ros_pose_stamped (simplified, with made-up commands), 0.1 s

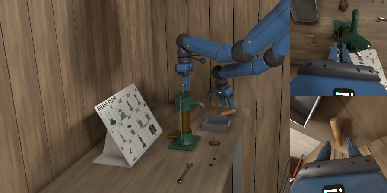R 462 -417 847, -20 -28 -94, 82 -57 0, 52. L 604 -47 1047, 0 0 -100, 12 99 0, 14. Base. Camera 141 1584 1497, 37 -89 -27, -93 -37 -6
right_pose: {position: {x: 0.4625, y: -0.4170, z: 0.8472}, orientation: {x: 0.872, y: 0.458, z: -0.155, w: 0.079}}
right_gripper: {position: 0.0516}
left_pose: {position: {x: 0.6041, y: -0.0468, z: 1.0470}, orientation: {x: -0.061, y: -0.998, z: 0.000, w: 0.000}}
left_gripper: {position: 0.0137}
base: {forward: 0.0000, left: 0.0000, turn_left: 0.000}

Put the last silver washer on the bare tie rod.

right_pose: {position: {x: 0.4624, y: -0.4168, z: 0.8472}, orientation: {x: 0.872, y: 0.458, z: -0.155, w: 0.079}}
left_pose: {position: {x: 0.6044, y: -0.0464, z: 1.0451}, orientation: {x: -0.061, y: -0.998, z: 0.000, w: 0.000}}
left_gripper: {position: 0.0041}
base: {forward: 0.0000, left: 0.0001, turn_left: 0.000}
